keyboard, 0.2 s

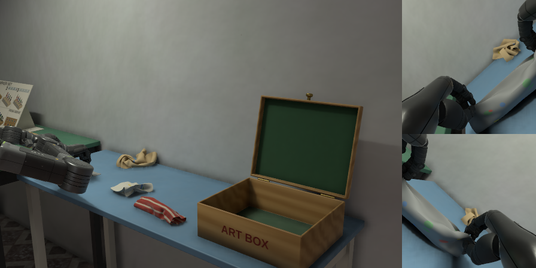R -499 559 1693, 30 88 36, 45 -47 76, 0, tips 17 45 121, 24 60 125, 6 60 125, -10 42 56, -22 42 51. L -650 550 1821, 31 87 38, -66 48 -58, 0, tips 17 -46 121, 23 -59 125, 5 -55 124, -10 -43 56, -22 -42 51. Base. Camera 615, 0 25 97, 100 1 0

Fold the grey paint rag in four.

R> a1 w1 L> r1 w2
